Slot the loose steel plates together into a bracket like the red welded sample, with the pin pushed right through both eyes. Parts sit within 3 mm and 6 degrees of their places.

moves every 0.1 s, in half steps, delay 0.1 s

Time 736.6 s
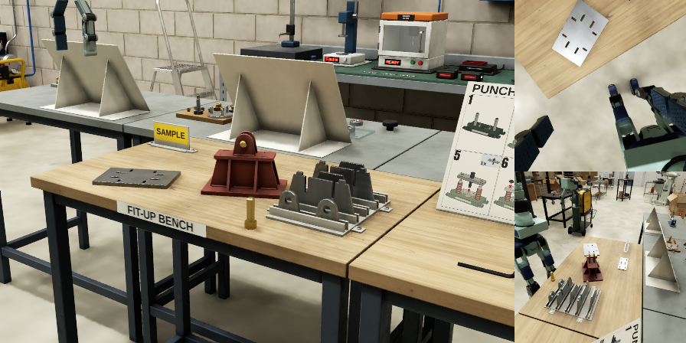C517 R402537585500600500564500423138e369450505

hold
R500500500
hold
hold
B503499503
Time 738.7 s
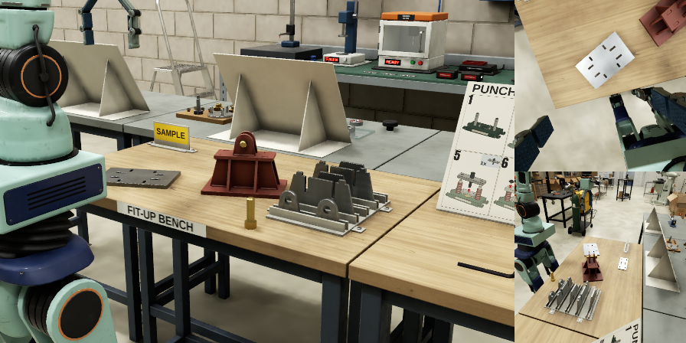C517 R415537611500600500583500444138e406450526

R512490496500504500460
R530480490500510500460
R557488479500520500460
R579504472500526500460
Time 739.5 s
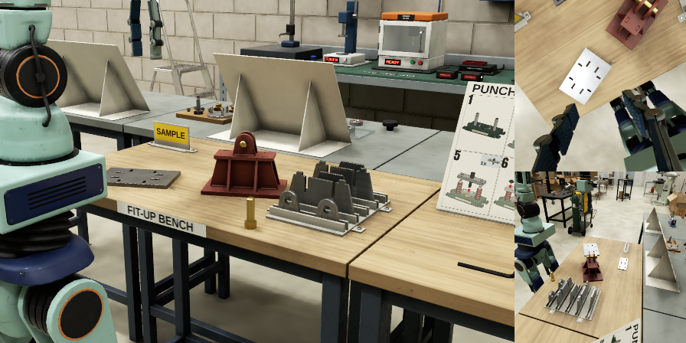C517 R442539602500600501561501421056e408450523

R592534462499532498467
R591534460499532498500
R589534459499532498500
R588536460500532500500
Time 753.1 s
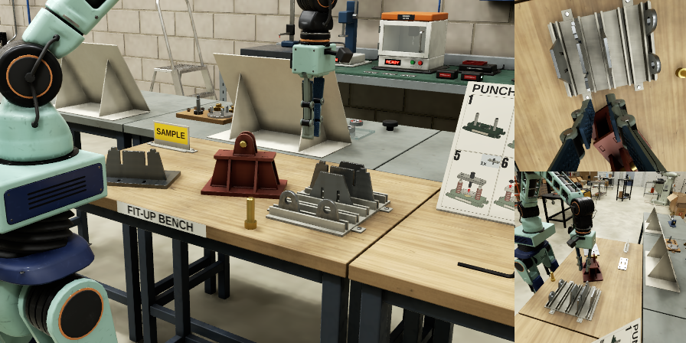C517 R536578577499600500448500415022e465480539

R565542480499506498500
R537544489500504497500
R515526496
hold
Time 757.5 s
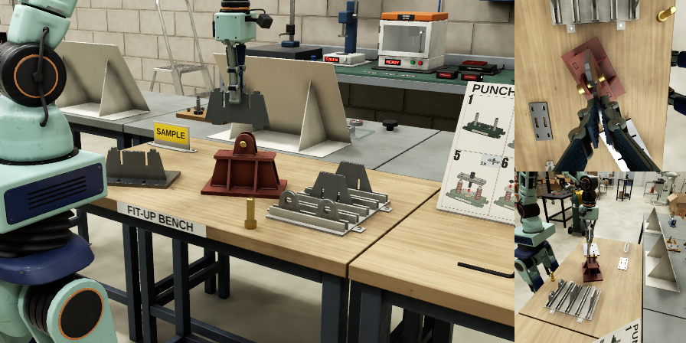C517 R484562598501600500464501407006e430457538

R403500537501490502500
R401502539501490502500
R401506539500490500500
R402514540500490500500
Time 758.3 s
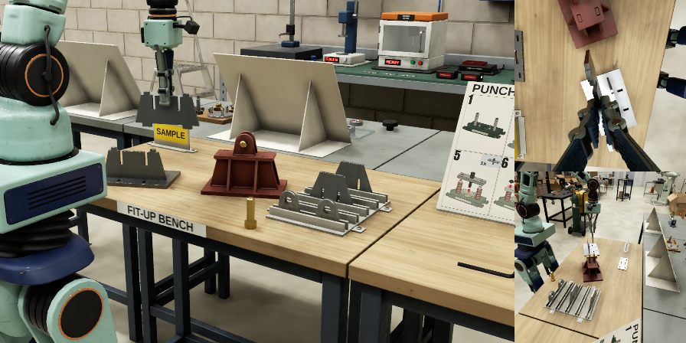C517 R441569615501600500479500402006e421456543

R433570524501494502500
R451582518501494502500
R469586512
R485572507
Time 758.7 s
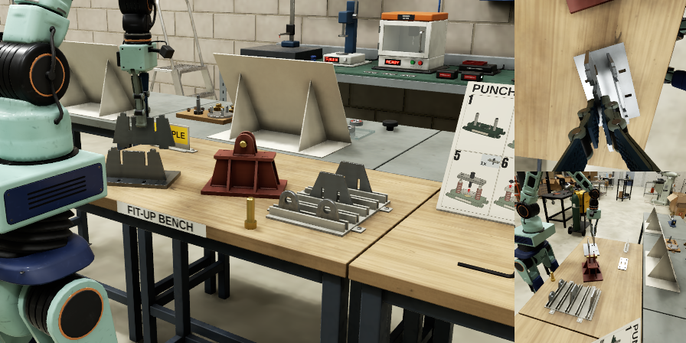C517 R429586620501600500483500401006e422461554

R494552502
R499524498
R499506498
hold
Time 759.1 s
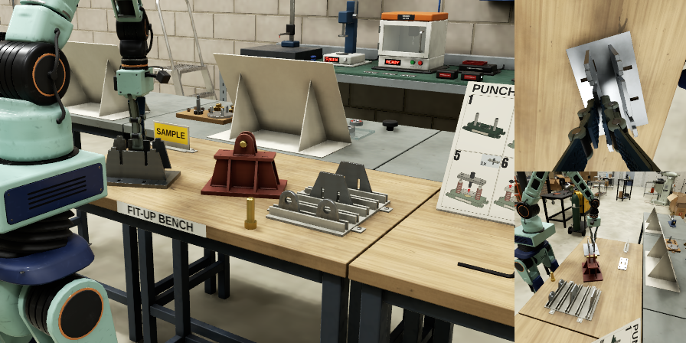C517 R427596620500600500484500401006e424464559

hold
hold
R500500497
R499504496
R499508496
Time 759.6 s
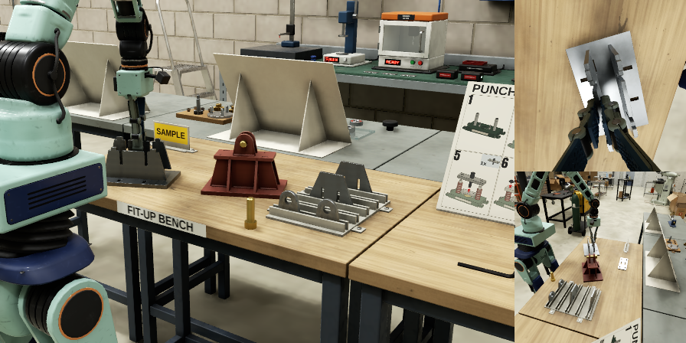C517 R427597620500600500483500401006e424464559

R499508498
R500504500
R501502504
R502504503
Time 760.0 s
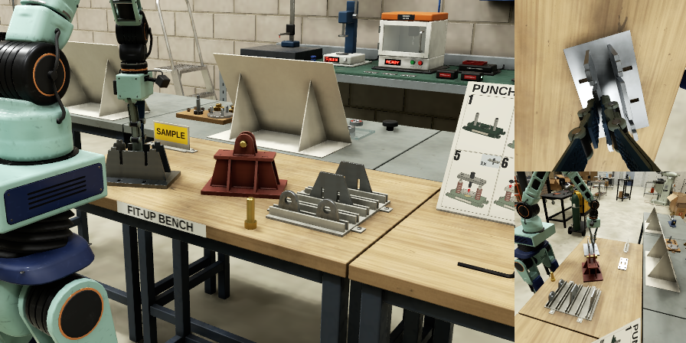C517 R427598620500600500483500401006e424465560

R500508500502500499500
R500510497
R502514499
R500516500
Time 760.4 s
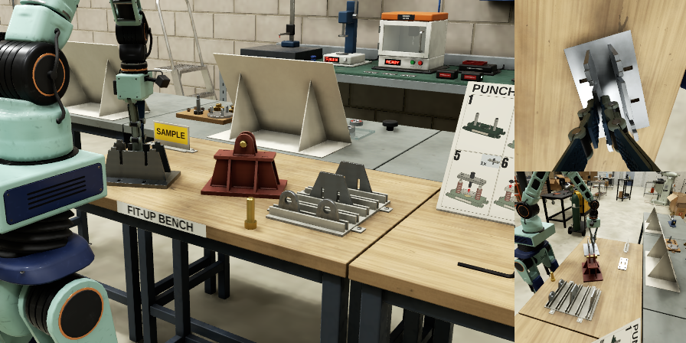C517 R427598620501600501483501401006e424465560

R501498502
hold
R500498500
hold
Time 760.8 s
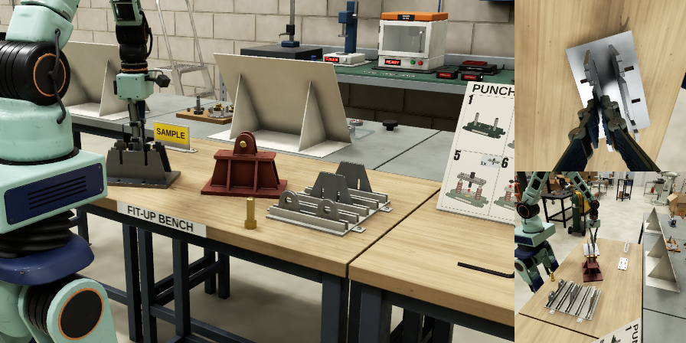C517 R427599620501600501484501401006e424465560

hold
hold
hold
R499492498
R499490498
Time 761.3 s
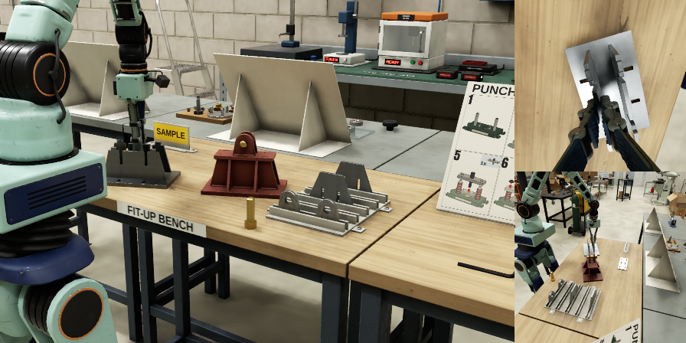C517 R427598620501600501484501401006e423465560

R500492497502500499500
R500496497503500500500
R499502498
R500506500
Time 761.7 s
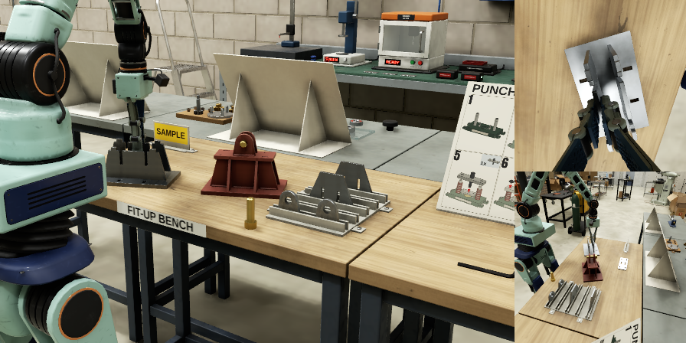C517 R427598620501600502484502401006e423464559

R500508500
R500510500
R500514500
R500518500
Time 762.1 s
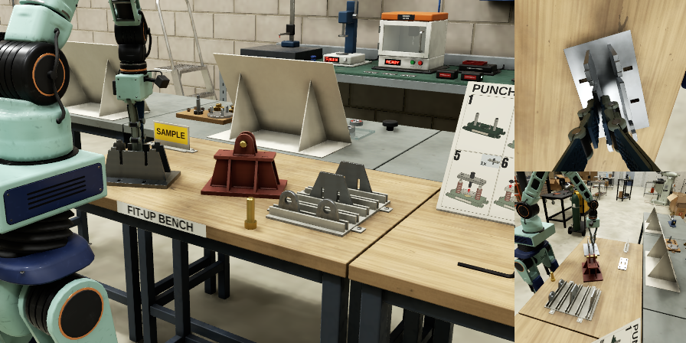C517 R427598620501600502484502401006e423465560

R501498502
hold
R500498500
hold
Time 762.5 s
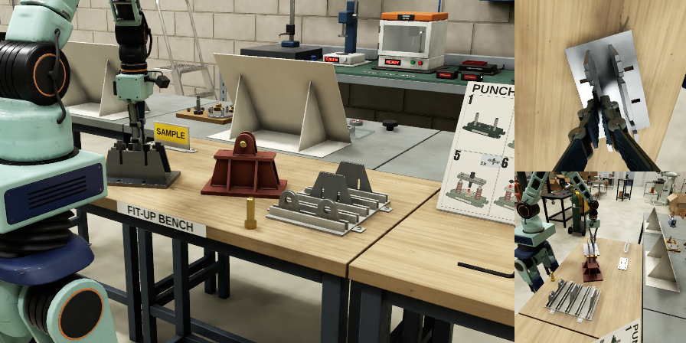C517 R427599620501600502484502401006e423465559

hold
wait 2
R500494500
R500490500
hold
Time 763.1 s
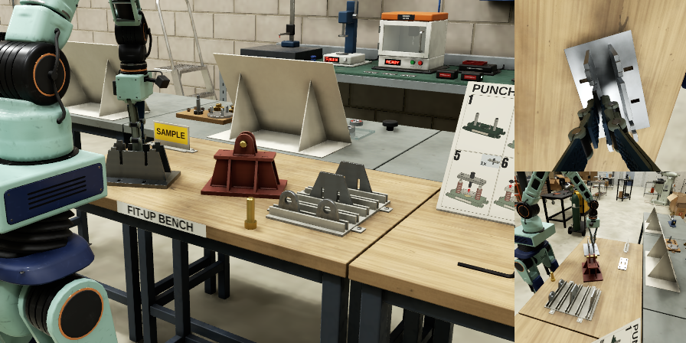C517 R427598620501600502484502401006e423464559

R500496503
R501504502
R500508500
R499508498
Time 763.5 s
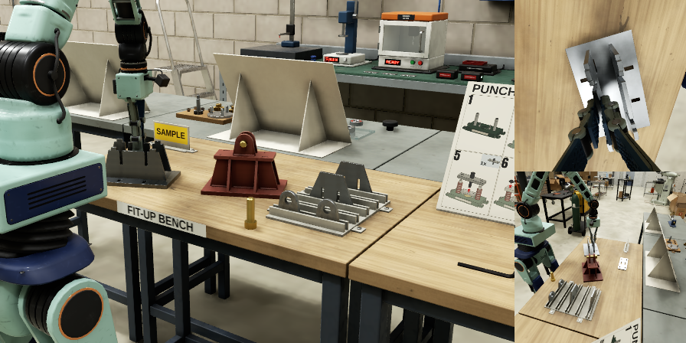C517 R427598620501600502483502401006e423465560

R499510498
R499516498
R499518498
R498498501
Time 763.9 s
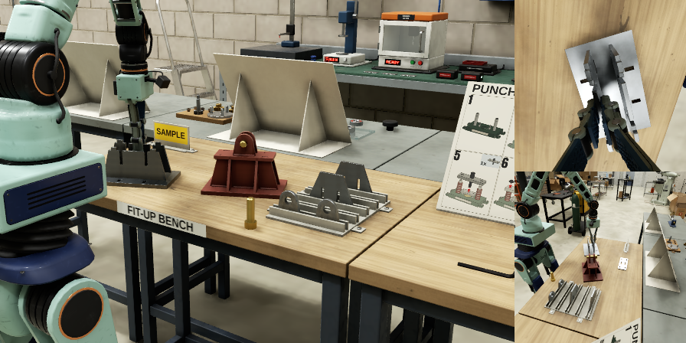C517 R427598620501600502483502401006e423465560

hold
hold
hold
hold
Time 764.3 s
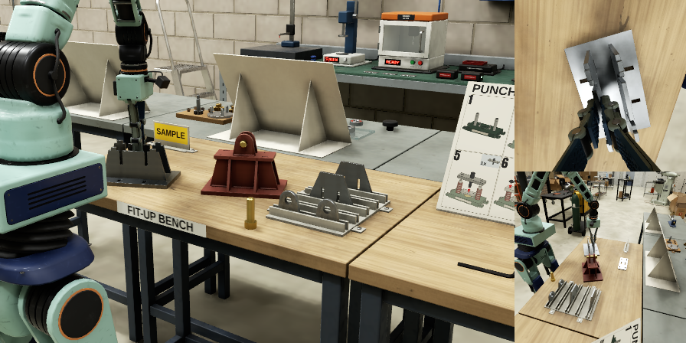C517 R427599620501600501484502401006e423465560

hold
R500494500
R499492498
R499492498
R500494497500500497500
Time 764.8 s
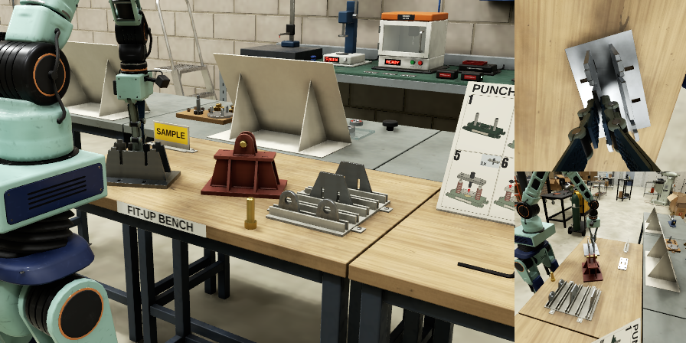C517 R427598620501600502484502401006e423464559

R500498497
R499504498
R500504500
R500502500
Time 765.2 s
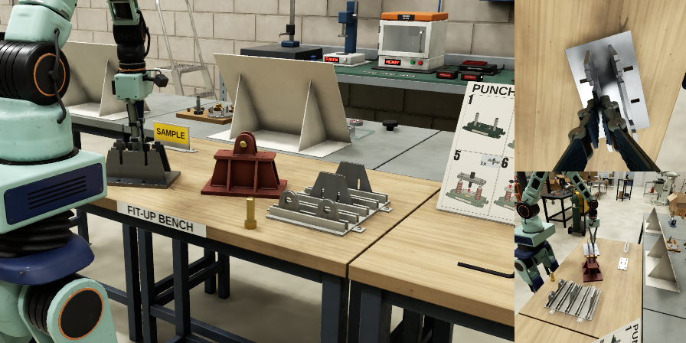C517 R427599620502600502484502401006e422464560

hold
hold
hold
R502498499
R500502500
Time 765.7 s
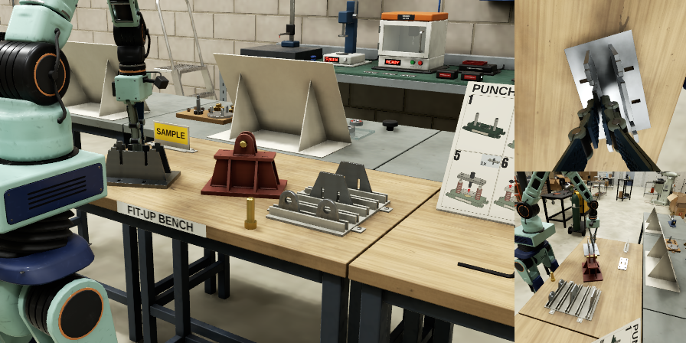C517 R427599620502600502484502401006e422465560

R500504500
R500502500
R500502500
R499504498
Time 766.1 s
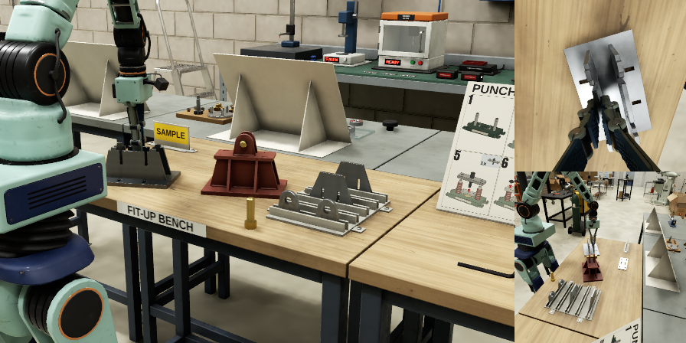C517 R427600620502600502483502401006e423465561

R500504500
R500504500
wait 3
R500504497
hold
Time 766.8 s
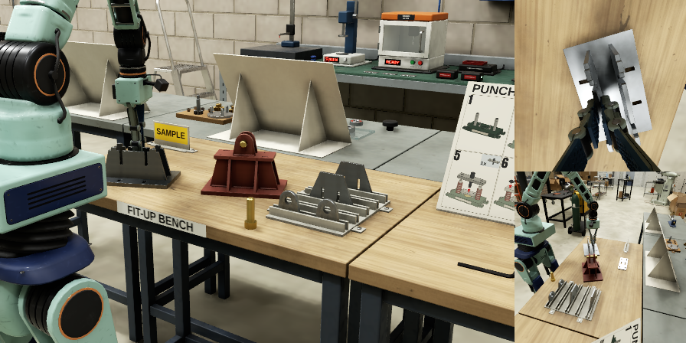C517 R427601620502600502483502401006e423465561

R497504500
R498502501
hold
R498504501
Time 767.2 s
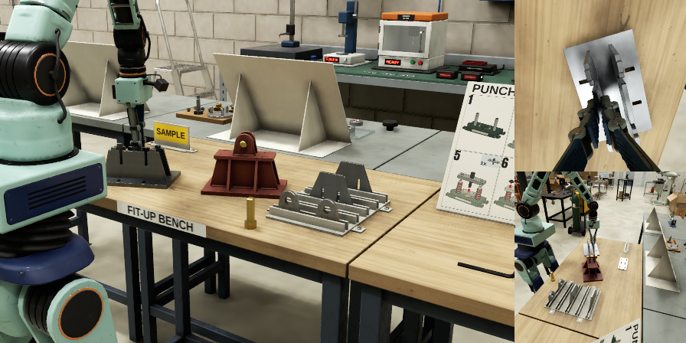C517 R427601620502600502483502401006e423465561

R501504502
hold
R501502502
R503502500
R504502499
R503502498
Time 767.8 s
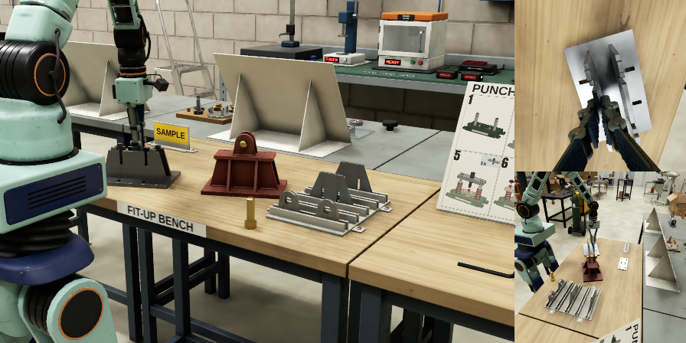C517 R427601620502600502484502401006e423465561

R502504496
hold
R501502494
hold
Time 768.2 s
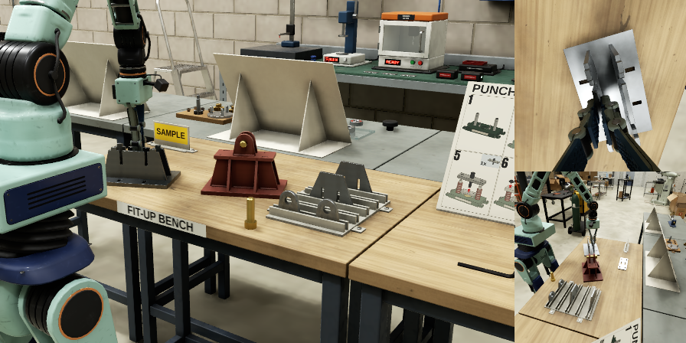C517 R427601620502600502484503401006e423465561

R498504497
hold
R496502498
R496502501
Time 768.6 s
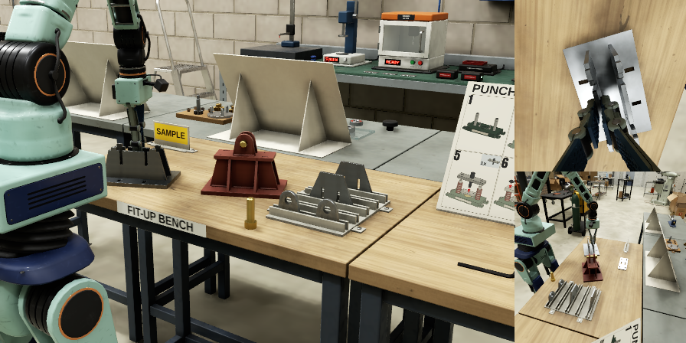C517 R427601620502600502483503401006e422465561

R495504504
R494502505
R495502506
hold
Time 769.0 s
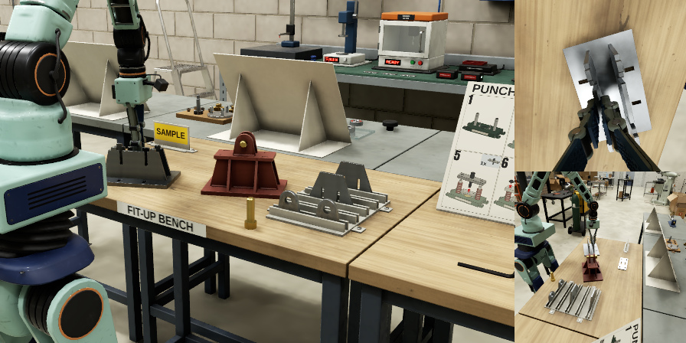C517 R427601620502600501483502401006e422465561

R498502507
R496502508
R498502507
R499502506
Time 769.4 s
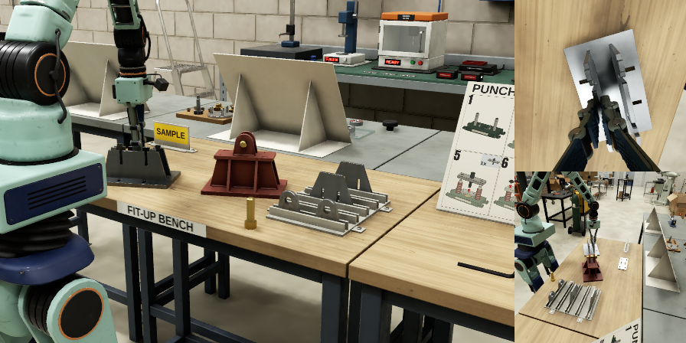C517 R427601620502600501484501401006e423466562

R501502504
R502502506
R504502505
R507502502
R507502499
R507500499
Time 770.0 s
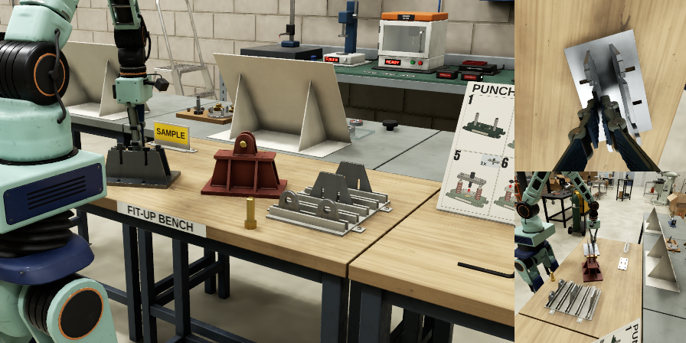C517 R427601620502600501484502401006e423466561

R509502498
R509502495
hold
R509502493
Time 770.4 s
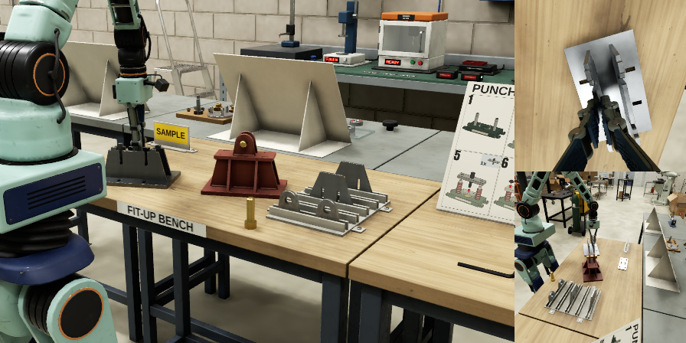C517 R427601620502600502484503401006e423465561

R509502493
R508502491
hold
R505502494
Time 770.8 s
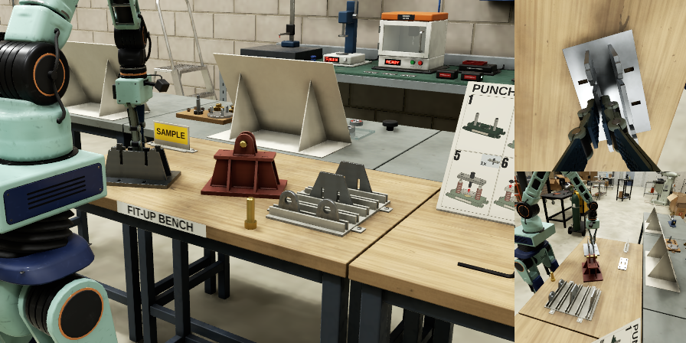C517 R427601619501600503484503401006e423465560

hold
R504504495
R502504496
R498504497
R498502497
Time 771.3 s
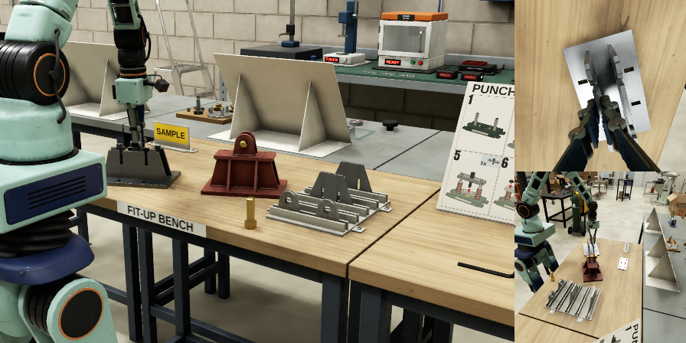C517 R427601619501600503484503401006e423465560

R496502501
R494502502
R492504503
R491504505
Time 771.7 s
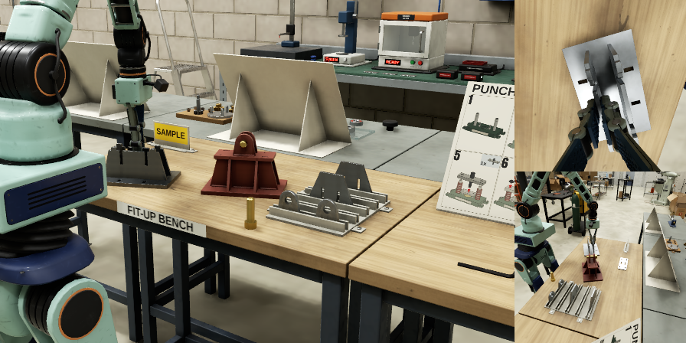C517 R427601620502600502483502401006e422465561

R491502507
R491502507
R489502509
R489502509
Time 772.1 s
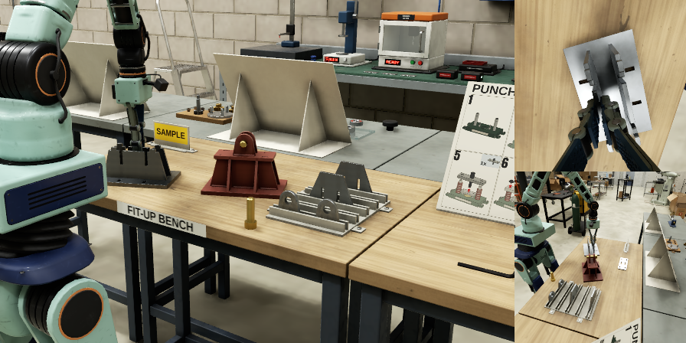C517 R427601620502600501484502401006e422466562

hold
R494502505501498502500
R495502504
R500502503501496502500
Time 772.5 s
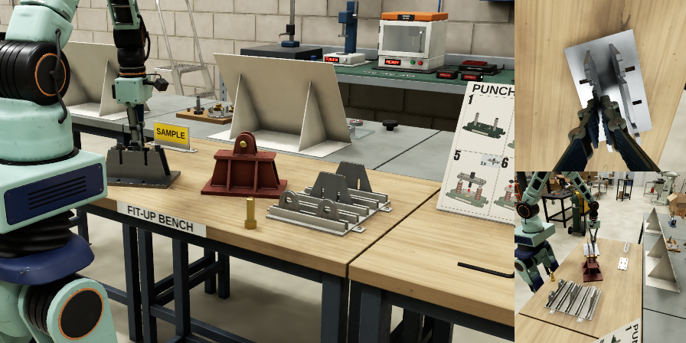C517 R427601621502600501484501401006e422466562

hold
R501502502503500500500
R503502500503504500500
R502502499500506500500
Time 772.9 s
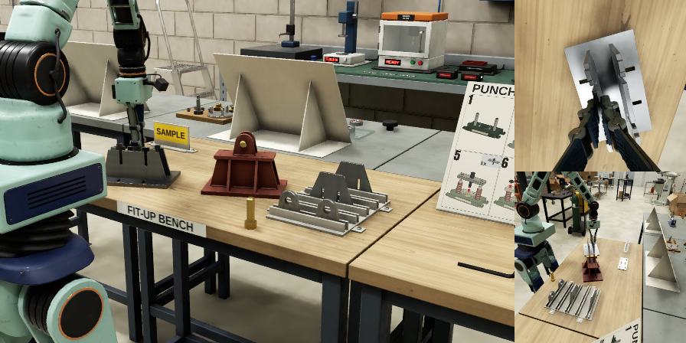C517 R427601620502600502484502401006e422466561

R501502502500506500500
R504502505
R505502504
R507502502
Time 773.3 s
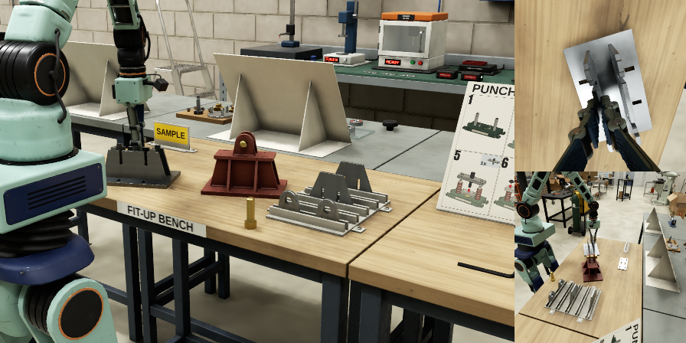C517 R427601620502600501483501401006e422466562

R508502504
R510502503
R511500501
hold
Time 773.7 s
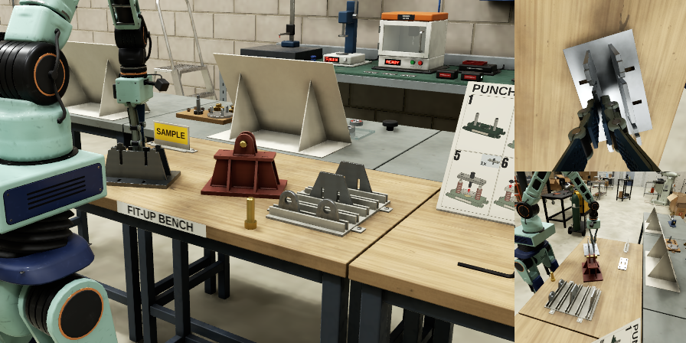C517 R427601621501600501482501402006e423466562

R512502499
R513502497
R512502496
R511502494
